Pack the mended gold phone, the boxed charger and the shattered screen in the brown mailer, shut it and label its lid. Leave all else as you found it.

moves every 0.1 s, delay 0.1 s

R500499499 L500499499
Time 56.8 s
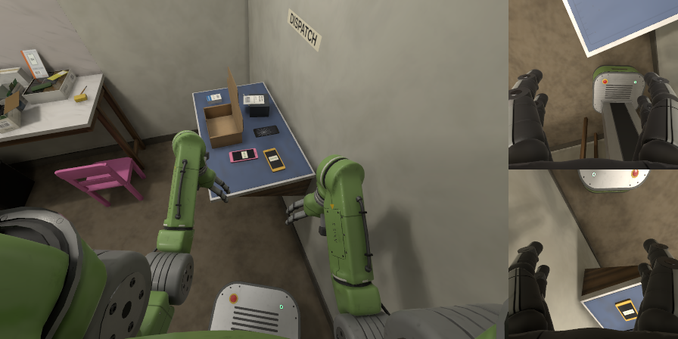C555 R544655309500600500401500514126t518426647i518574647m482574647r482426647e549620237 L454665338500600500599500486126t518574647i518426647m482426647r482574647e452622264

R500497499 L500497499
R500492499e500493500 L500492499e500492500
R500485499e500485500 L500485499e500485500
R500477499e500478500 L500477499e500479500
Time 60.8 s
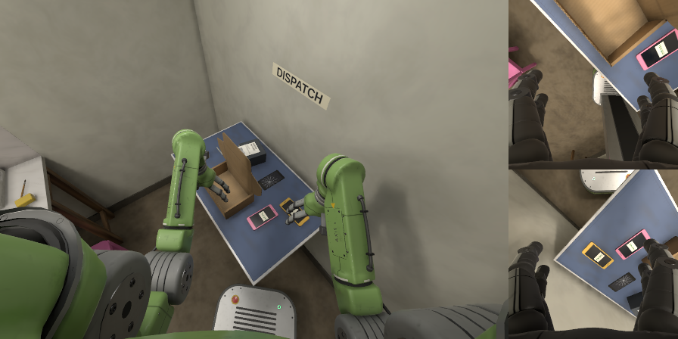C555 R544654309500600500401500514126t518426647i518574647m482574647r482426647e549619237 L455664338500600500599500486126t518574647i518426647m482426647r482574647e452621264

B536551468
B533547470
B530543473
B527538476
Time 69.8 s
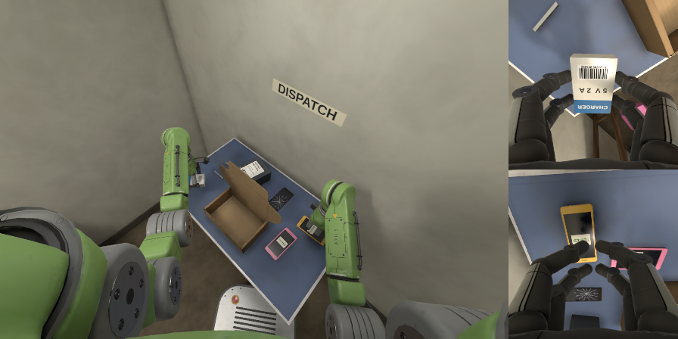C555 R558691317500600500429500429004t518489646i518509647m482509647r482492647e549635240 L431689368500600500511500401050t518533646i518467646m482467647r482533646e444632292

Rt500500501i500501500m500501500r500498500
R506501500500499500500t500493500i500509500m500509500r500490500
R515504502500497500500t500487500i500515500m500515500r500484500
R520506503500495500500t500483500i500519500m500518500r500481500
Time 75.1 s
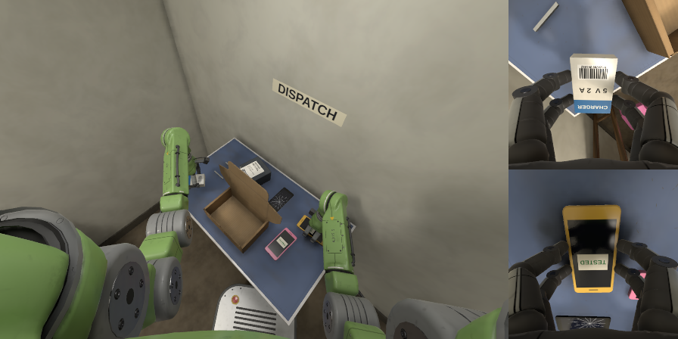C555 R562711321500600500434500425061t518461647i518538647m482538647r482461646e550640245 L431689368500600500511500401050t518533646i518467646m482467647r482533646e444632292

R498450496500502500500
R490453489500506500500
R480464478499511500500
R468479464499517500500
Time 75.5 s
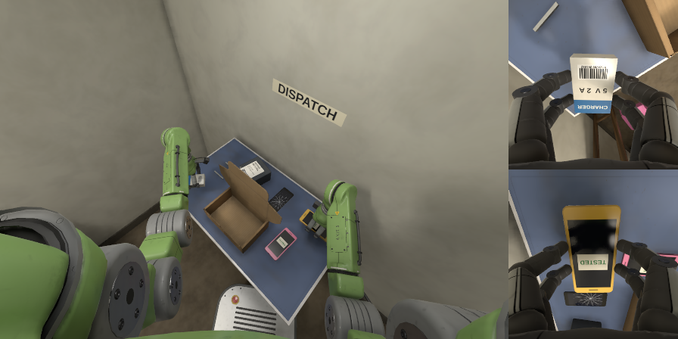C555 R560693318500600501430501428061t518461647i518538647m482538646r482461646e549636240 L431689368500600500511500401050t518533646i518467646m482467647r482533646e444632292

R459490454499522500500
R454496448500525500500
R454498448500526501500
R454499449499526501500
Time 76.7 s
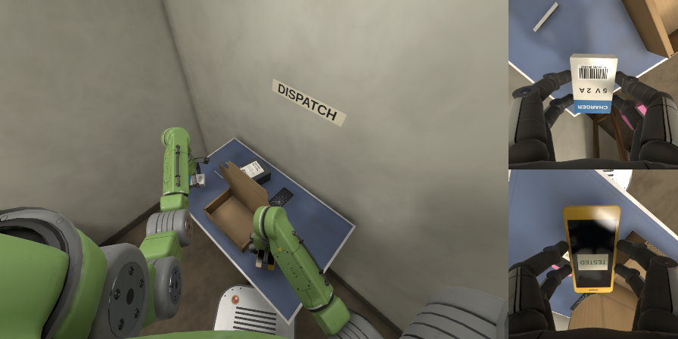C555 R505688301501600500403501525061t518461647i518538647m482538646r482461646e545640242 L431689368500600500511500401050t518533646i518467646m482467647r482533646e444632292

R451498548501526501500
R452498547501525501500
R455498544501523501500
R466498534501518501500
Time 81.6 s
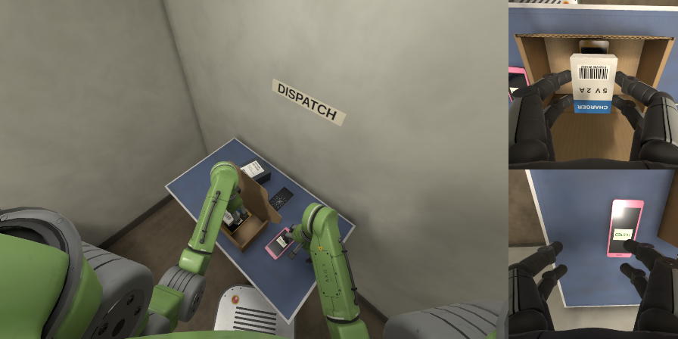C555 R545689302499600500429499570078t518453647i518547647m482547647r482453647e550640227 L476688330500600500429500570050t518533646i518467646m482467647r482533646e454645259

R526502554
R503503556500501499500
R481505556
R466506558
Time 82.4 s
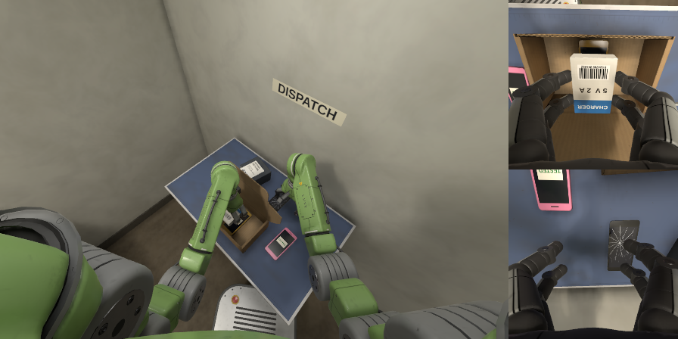C555 R534693345501600499430501571078t518453647i518547647m482547647r482453647e545638267 L476688330500600500428500570050t518533646i518467646m482467647r482533646e454644259

R480502527
R490501513
hold
hold
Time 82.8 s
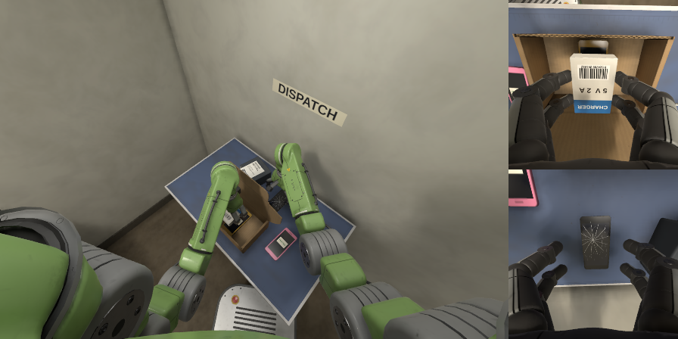C555 R526694355501600499430501572078t518453647i518547647m482547647r482453647e541634280 L476688330500600500428500570050t518533646i518467646m482467647r482533646e454644258

hold
hold
hold
R500500500
L500500499
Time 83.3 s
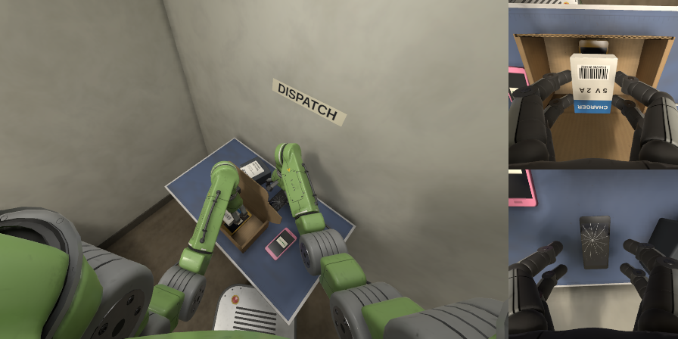C555 R526694355500600499430501572078t518453647i518547647m482547647r482453647e541634280 L476688330500600500428500570050t518533646i518467646m482467647r482533646e454644259

hold
hold
hold
R503505502 L501503501
R505512505 L503508503
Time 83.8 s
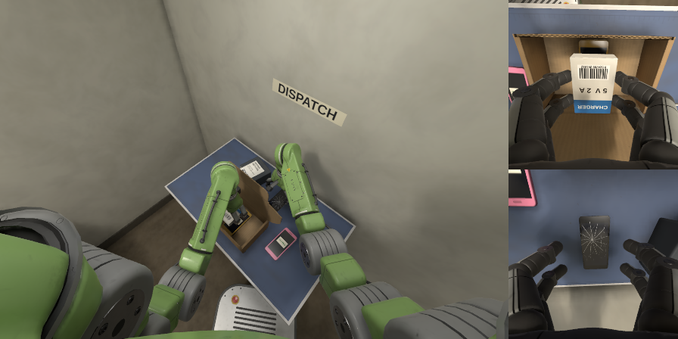C555 R526694356500600500430500572078t518453647i518547647m482547647r482453647e541634280 L476688330500600500428500570050t518533646i518467646m482467647r482533646e454645259

R507523507 L506517505
R508532509501499500500 L507526506
R506536506 L505532505
R503534503 L503534502
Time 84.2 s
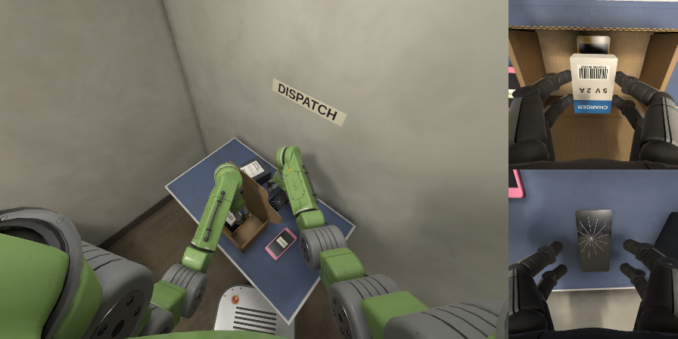C555 R529705359500600499430501571078t518453647i518547647m482547647r482453647e541634284 L478697332500600499428500570050t518533646i518467646m482467647r482533646e455646260

R501526500 L501530500
R501517499 L500523498
R500509498 L500514499
R500505499 L501508498
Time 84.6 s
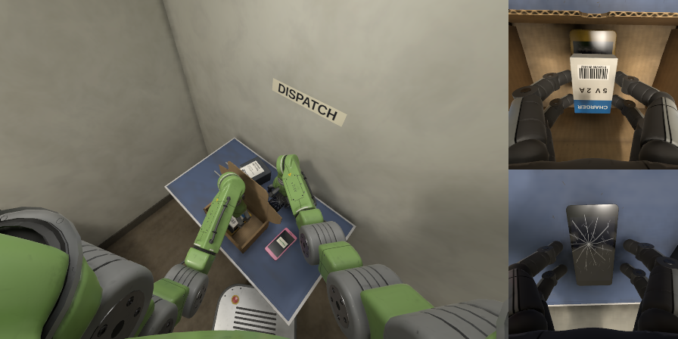C555 R530715359500600500430500571078t518453647i518547647m482547647r482453647e541634285 L479708333500600499428500570050t518533646i518467646m482467647r482533646e454648260

L501503499
L500501499
hold
hold
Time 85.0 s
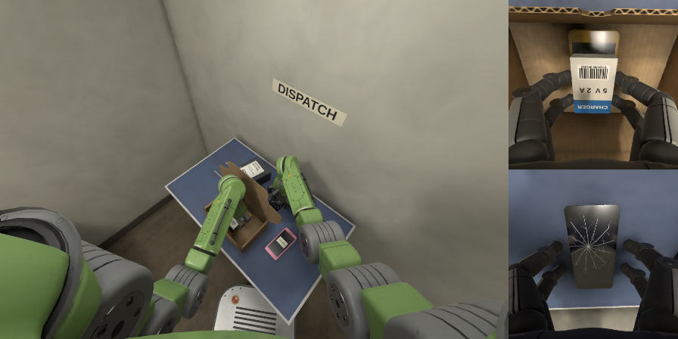C555 R530715360500600500430500571077t518453647i518547647m482547647r482453647e541634286 L479710333500600500428500570050t518533646i518467646m482467647r482533646e454648260

Rt500503500i500498500m500498500r500503500 Lt500493499i500512497m500512497r500488497
R501500498t500505500i500495500m500495500r500505500 L501499500t500498499i500504499m500504499r500496499
Lt500501500i500499500m500499500r500501500
Rt500505500i500495500m500495500r500505500 L500499499t500501500i500499500m500499500r500501500
Rt500505500i500495500m500495500r500505500 L500498498t500501500i500498500m500498500r500501500
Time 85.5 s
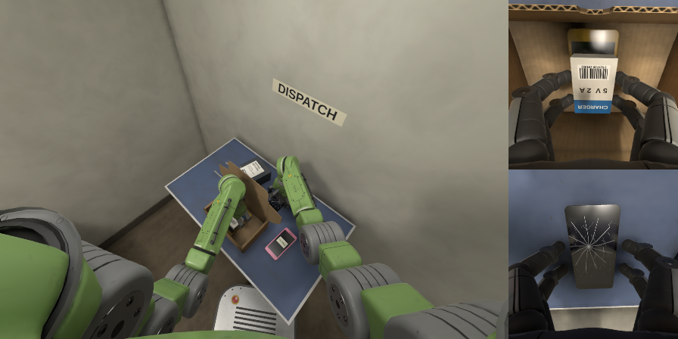C555 R530715360500600500430500571070t518458647i518544647m482544647r482456647e541634285 L479710333500600500428500570053t518534646i518465646m482466646r482534646e455648260

Ri500495500m500495500r500505500 L500495498t500502500i500498500m500498500r500502500
Rt500505500i500495500m500495500r500505500 L500484499t500505500i500494500m500494500r500506500
R500500499t500505500i500495500m500495500r500505500 L499472500t500510500i500490500m500490500r500511500
Rt500505500i500495500m500495500r500505500 L493459502501503499500t500509500i500491500m500491500
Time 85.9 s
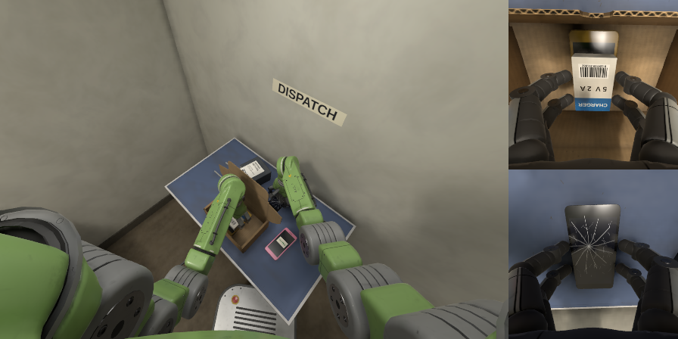C555 R530715360500600500430500571060t518463647i518540647m482539647r482461647e541634285 L479706333500600500428500570060t518538647i518462646m482462647r482538647e455647260

Rt500505500i500495500m500495500r500505500 L485453504503509498500
Rt500500499i500495500m500495500r500505500 L468459509505519497500
Rt500499500i500501500m500500499r500505500 L452470514507528496500t500501500
Rt500503499i500497499m500497499r500503499 L442482522509534496500
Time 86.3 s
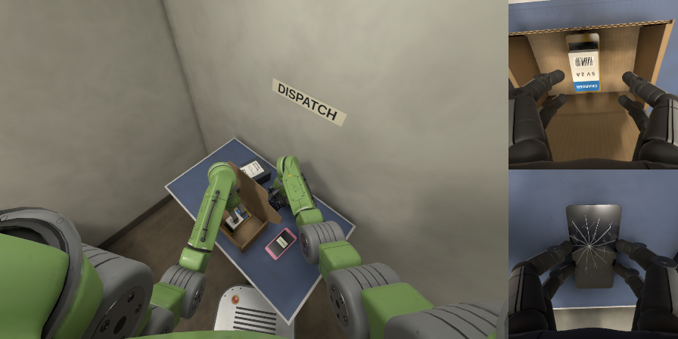C555 R530715360500600500430500571055t518466646i518537647m482536647r482466647e541634286 L470689336504600505442498582075t518545646i518455646m482455647r482546646e452646259

Rt500508499i500491498m500491498r500509498 L441491528511535497500
Ri500490499 L446496530511532498500
Rt500507499i500490499m500490499r500509499 L455499527510527498500
Rt500505499i500490499m500490499r500510498 L471499518507518499500
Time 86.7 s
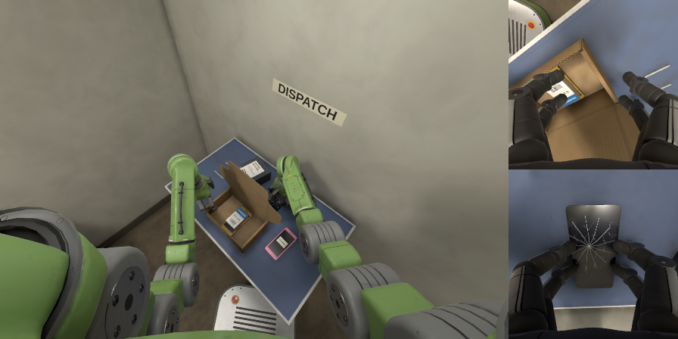C555 R530715360500600500430500571046t518471646i518533646m482533646r482468646e541634286 L448685347514598515485487598075t518546647i518454646m482454646r482546646e449646266

R501499498t500506499i500489499m500489499r500512498 L486499508504508500500
R501494498t500507498i500488498m500488498r500513497
R501485498t500508498i500486497m500486497r500515497 L501499500501501501500
R501469499t500509498
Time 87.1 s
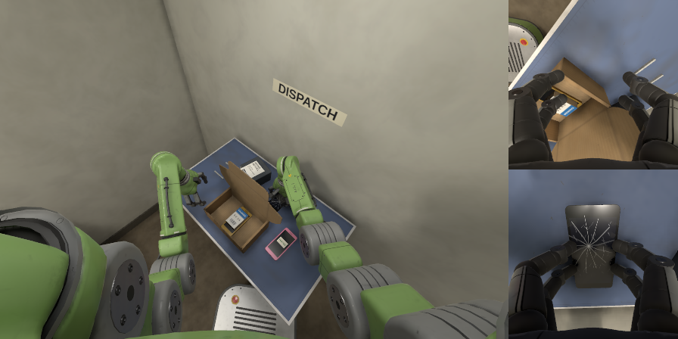C555 R530714359500600500430500571045t518471646i518533646m482532646r482468646e542634284 L442685350517597518496483598075t518546647i518454646m482454646r482546646e447646267

R501457498
R503450495
R507451487
R516464471499500500500
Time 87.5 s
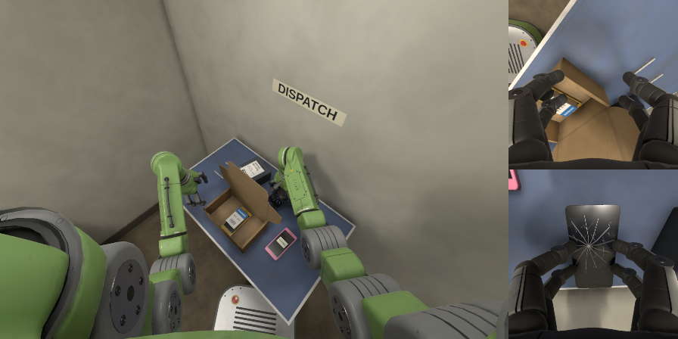C555 R531697358500600501430500571045t518471646i518533646m482532646r482468646e543634280 L442685351517597518497483598075t518546647i518454646m482454646r482546646e447646267

R525479455
R531491443
R534495439e512509444 Le500501501
R535498437
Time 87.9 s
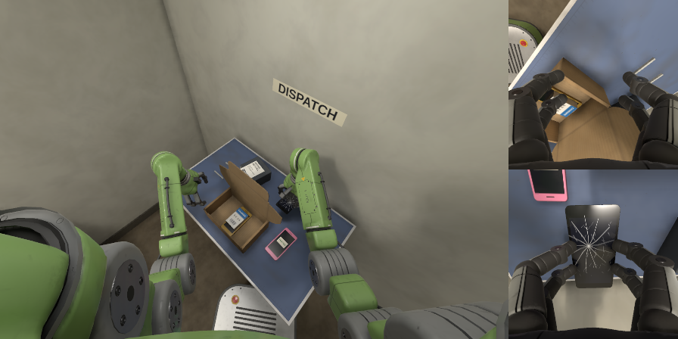C555 R541689340500600501430499571045t518471646i518533646m482532646r482468646e547639260 L442685351517597518497483598075t518546647i518454646m482454646r482546646e447646267

R532498437
R520499439
R505499441499499499500
R483500444
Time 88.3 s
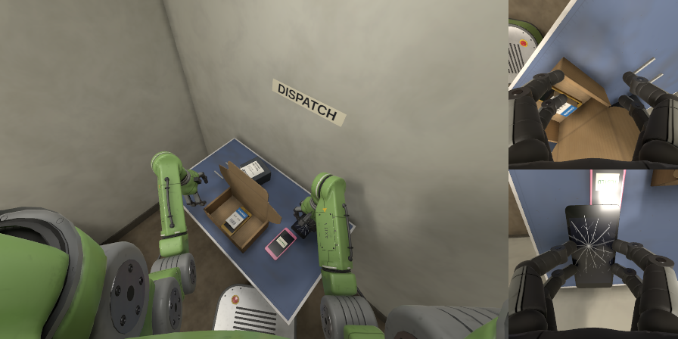C555 R551688316500600501430499571045t518471646i518533646m482532646r482468646e549641237 L442686351517597518497483598075t518546647i518454646m482454646r482546646e447647268

R465500446
R454500448
R451501451
R451501467
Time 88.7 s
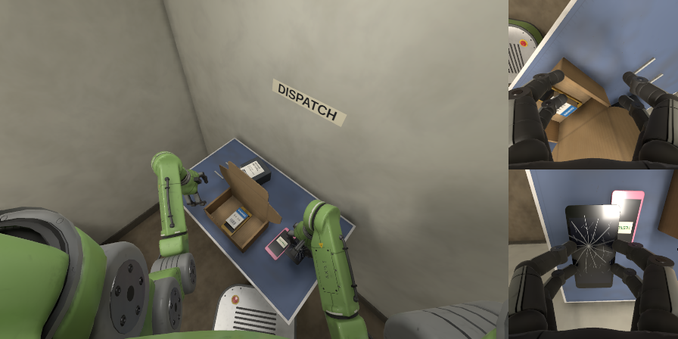C555 R537688294501600501429500570045t518471646i518533646m482532646r482468646e554640219 L442686351517597518497482598075t518546647i518454646m482454646r482546646e447647268

R450500486
R449500513
R448500533499499501500
R447500546
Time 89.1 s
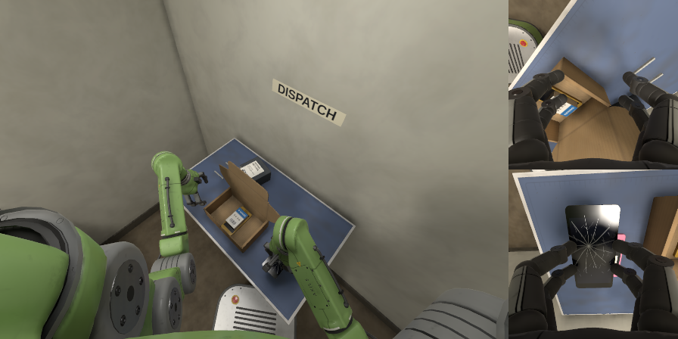C555 R516688293501600500429501570045t518471646i518533646m482532646r482468646e553642231 L442685351517597518497482598075t518546647i518454646m482454646r482546646e447647268

R447499549
R447498549
R448498547
R449498546
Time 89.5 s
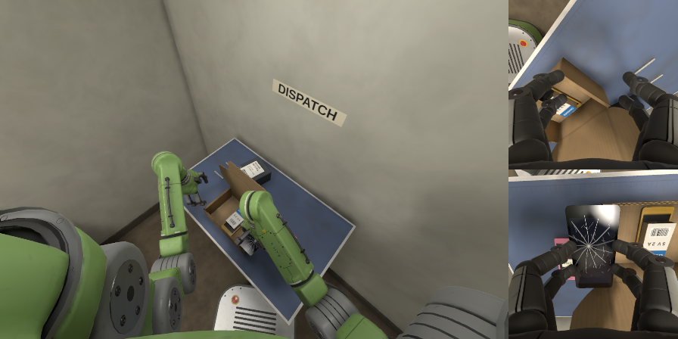C555 R495688312502600499428502570045t518471646i518533646m482532646r482468646e537641253 L442686351517597518497483598075t518546647i518454646m482454646r482546646e448647267

R453498544
R463498535
R476498523
R488499511
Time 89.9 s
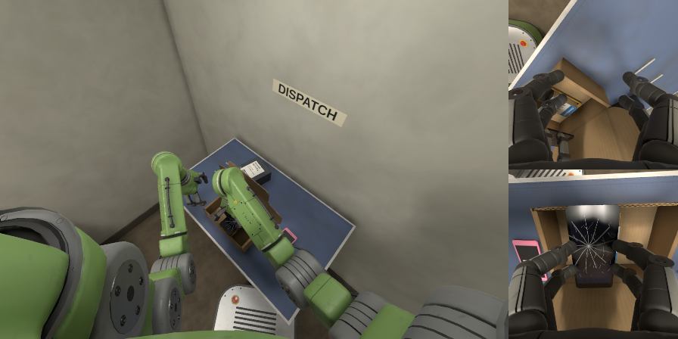C555 R478688327502600499428502570045t518471646i518533646m482532646r482468646e524636268 L442686351517597518497483598075t518546647i518454646m482454646r482546646e448647267

hold
hold
R501499498501499501500
R501499499
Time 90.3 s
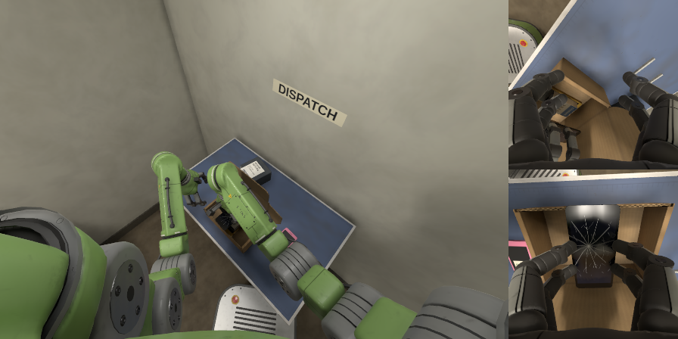C555 R476688330501600500428501570045t518471646i518533646m482532646r482468646e523635269 L442686351517597518497482598075t518546647i518454646m482454646r482546646e448647267

hold
R501500500
R503504501
R505511503
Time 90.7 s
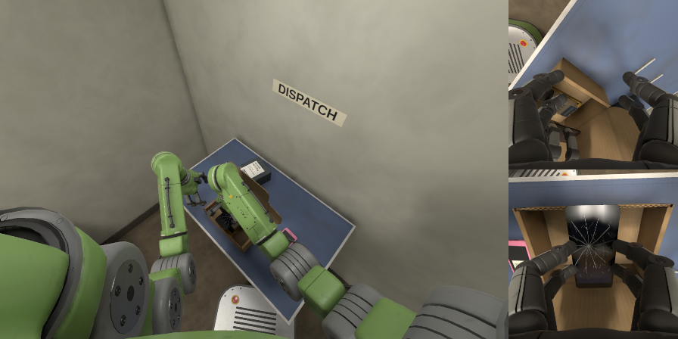C555 R476688330500600500428500569045t518471646i518533646m482532646r482468646e524636269 L442686351517597518497483598075t518546647i518454646m482454646r482546646e448647267

R507521504
R508530505
R506532504
R503528502
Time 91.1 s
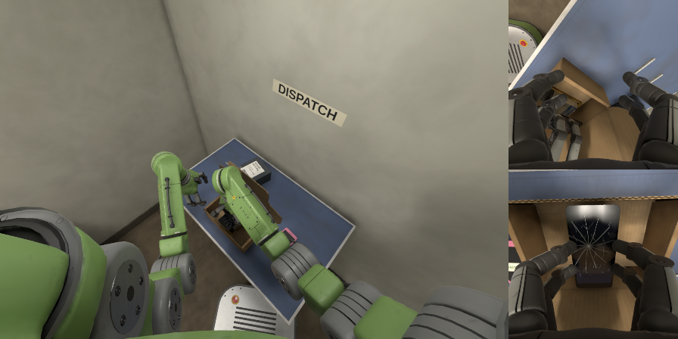C555 R479698332501600500428501569045t518471646i518533646m482532646r482468646e524637270 L442686351517597518497482598075t518546647i518454646m482454646r482546646e448647268

R501519499
R501510498
R501503499
hold
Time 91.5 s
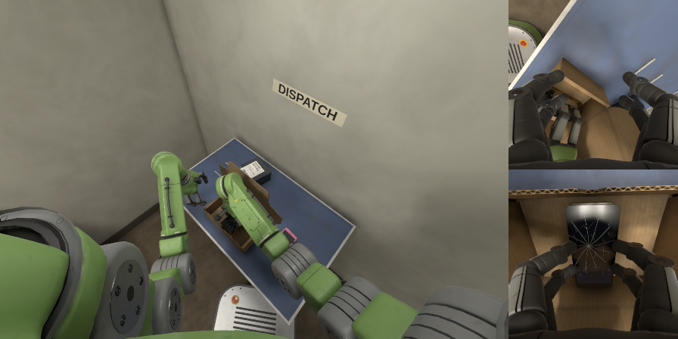C555 R479706332500600500428500569045t518471646i518533646m482532646r482468646e525638270 L442686351517597518497483598075t518546647i518454646m482454646r482546646e448647267

hold
hold
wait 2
R501499498
hold
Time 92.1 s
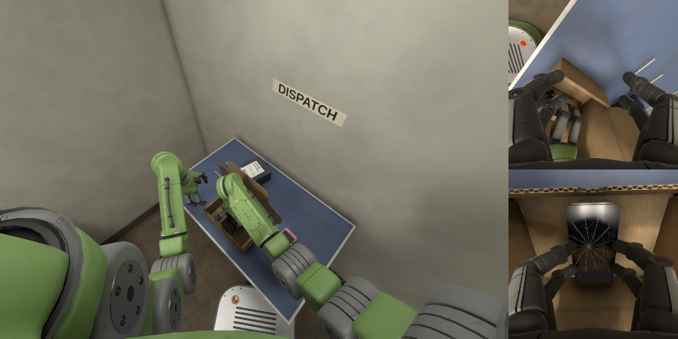C555 R479706332500600500428500569045t518471646i518533646m482532646r482468646e525638270 L442686351517597518497483598075t518546647i518454646m482454646r482546646e448647267

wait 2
R500499499t500506499i500488498m500488498r500512498
Rt500497500i500498499m500498499r500502499
Rt500487500i500509500m500509500r500490500
Rt500483500i500514500m500514500r500486500
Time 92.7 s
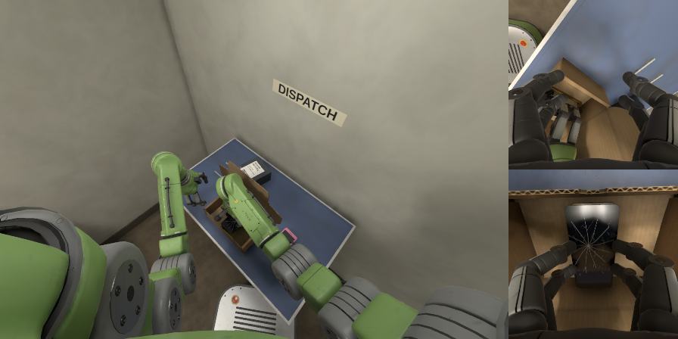C555 R479706332500600500428500569049t518468646i518533646m482533646r482467646e525638270 L442686351517597518497483598075t518546647i518454646m482454646r482546646e448647267

R501499499m500514500r500486500
Rm500508500r500492500
R501499499m500503500r500497500
hold
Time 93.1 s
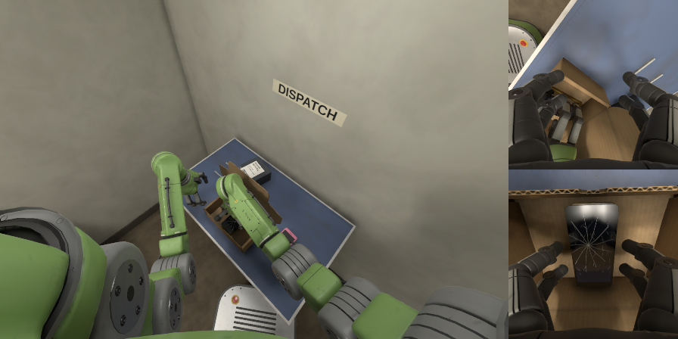C555 R479706332500600500428500569075t518454646i518546646m482546646r482454646e525638270 L442686351517597518497482598075t518546647i518454646m482454646r482546646e448647267

R501496499
R501492499
R501479498500499500500
R501467496500496500500
R500462489500487500500
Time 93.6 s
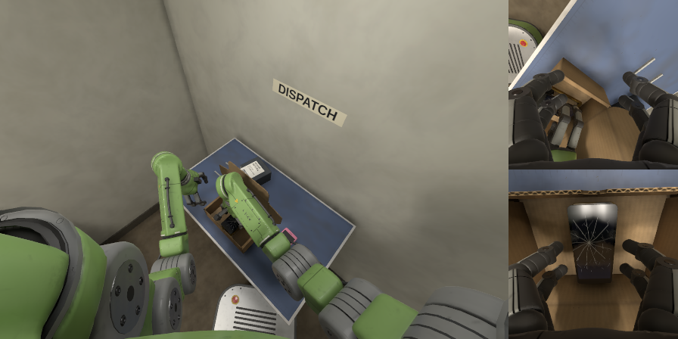C555 R479700332500600500427500568076t518454646i518546646m482546647r482454647e525638269 L442686351517597518497483598075t518546647i518454646m482454646r482546646e448647267

R500466481500477500500
R500475473499468500500e505495485 Le500501501
R500482470499464499500
R501489474499469499500
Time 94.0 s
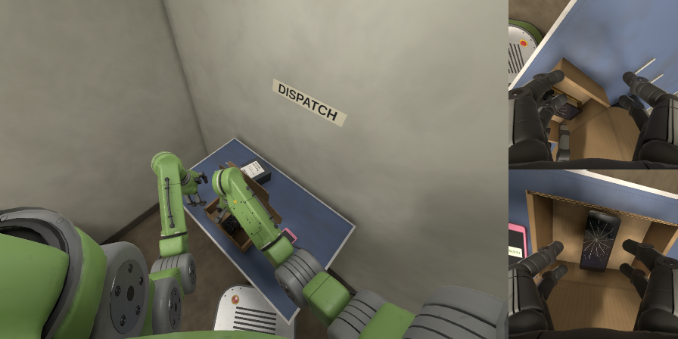C555 R479688324500600500408500539076t518454646i518546646m482546647r482454647e527637263 L442686351517597518497483598075t518546647i518454646m482454646r482546646e448647268

R501493482500478500500
R500497491500489500500
hold
hold
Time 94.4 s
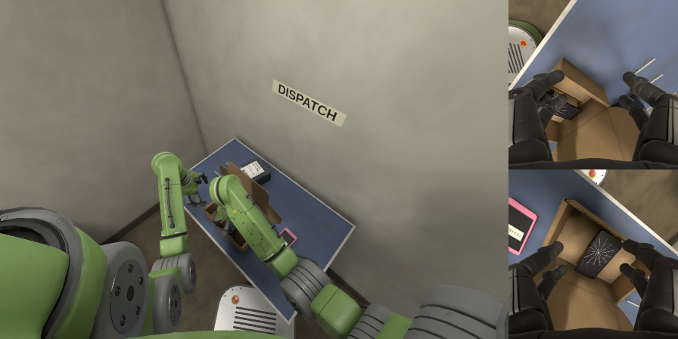C555 R479686318500600501401500513076t518454646i518546646m482546647r482454647e529637260 L442686351517597518497482598075t518546647i518454646m482454646r482546646e447647268

hold
hold
B499504496
B498510490
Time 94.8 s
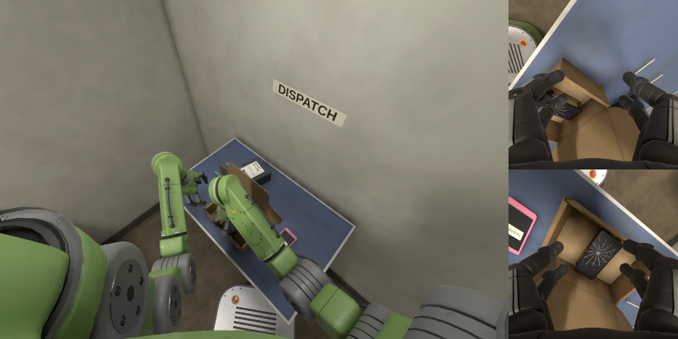C555 R479686318500600500401500514076t518454646i518546646m482546647r482454647e528637260 L442686351517597518497483598075t518546647i518454646m482454646r482546646e447647268

B497518482
B496525475
B495533468
B495539461
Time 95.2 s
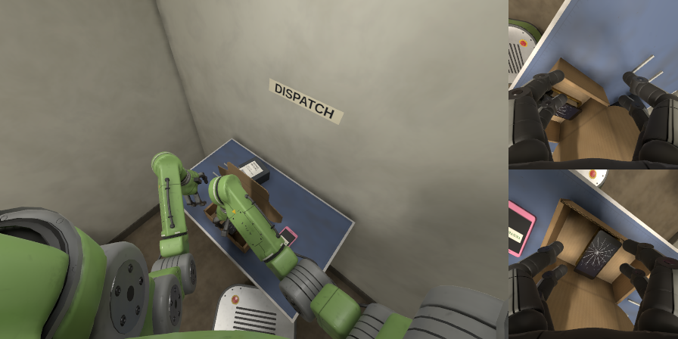C555 R478686318500600500401500514076t518454646i518546646m482546647r482454647e526637260 L441686351517597518497482598075t518546647i518454646m482454646r482546646e445647268

B494545455
B493551450
B493555446
R500499499 B493559441
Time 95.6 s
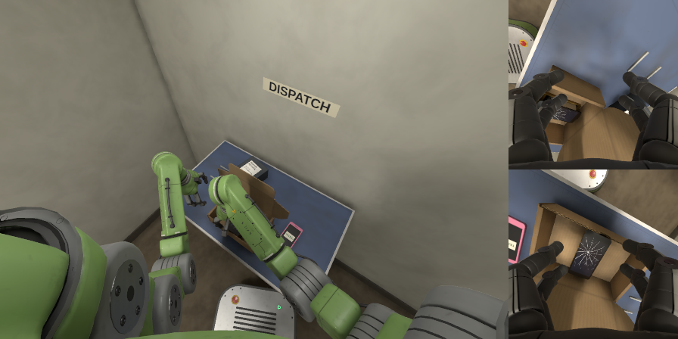C555 R478686318500600500401500514076t518454646i518546646m482546647r482454647e526637260 L442686351517597518497482598075t518546647i518454646m482454646r482546646e445647269

B493562438
B492564436
B492566435
B492566434
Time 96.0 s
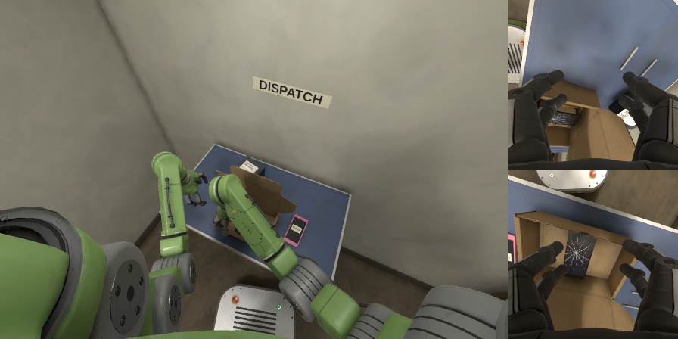C555 R479686318500600500401500514076t518454646i518546646m482546647r482454647e526637260 L442686351517597518497482598075t518546647i518454646m482454646r482546646e445647269

B493565436
B493563436
B493561439
B493558442
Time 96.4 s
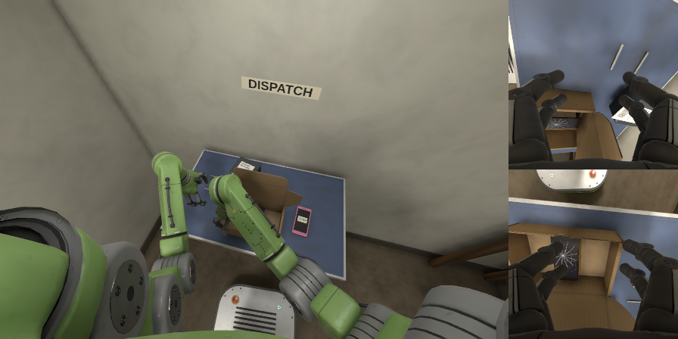C555 R479686318500600500401500514076t518454646i518546646m482546647r482454647e527637260 L442686351517597518497482598075t518546647i518454646m482454646r482546646e446647269

B493554447
B494548452
B494543457
B495537463
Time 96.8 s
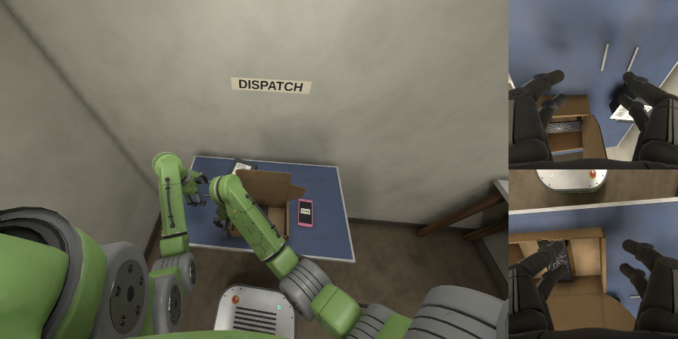C555 R480686318500600500401500514076t518454646i518546646m482546647r482454647e528637260 L443686351517597518497482598075t518546647i518454646m482454646r482546646e447647269

B495530469
B496523476
B497516484
B499508492
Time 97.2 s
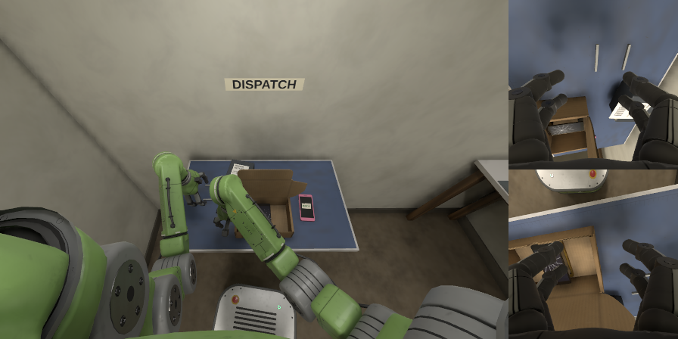C555 R480686318500600500401500514076t518454646i518546646m482546647r482454647e529637260 L443686351517597518497483598075t518546647i518454646m482454646r482546646e448647268

hold
hold
hold
hold
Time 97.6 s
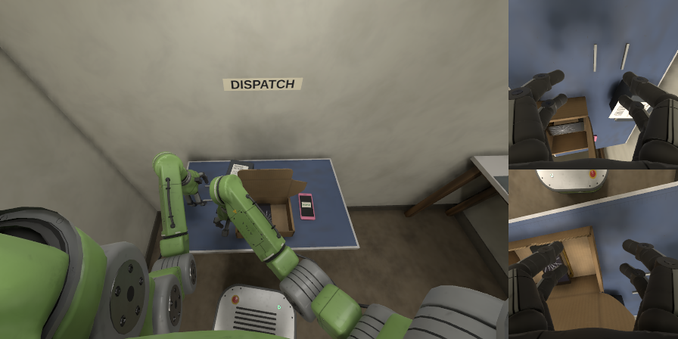C555 R479686318500600500401500514076t518454646i518546646m482546647r482454647e529637260 L442686351517597518497483598075t518546647i518454646m482454646r482546646e448647268

hold
hold
hold
L501499499
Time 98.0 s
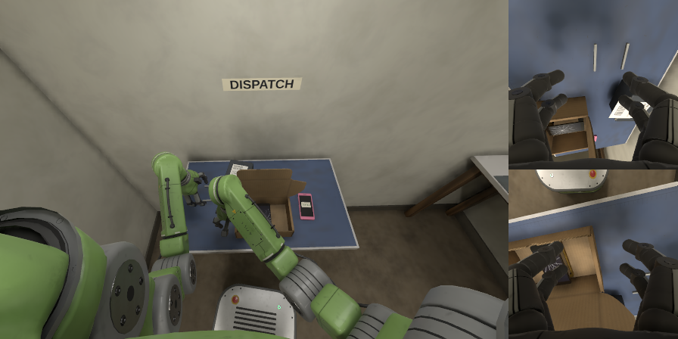C555 R479686318500600500401500514076t518454646i518546646m482546647r482454647e529637260 L442686351517597518497482598075t518546647i518454646m482454646r482546646e448647268

hold
hold
R510495500501495500500t500504500i500496500m500497500r500504500 L508492499t500496500i500504500m500504500r500496500
R521490502502488501500t500510500i500491500m500491500r500509500 L516483499t500491500i500509500m500509500r500491500
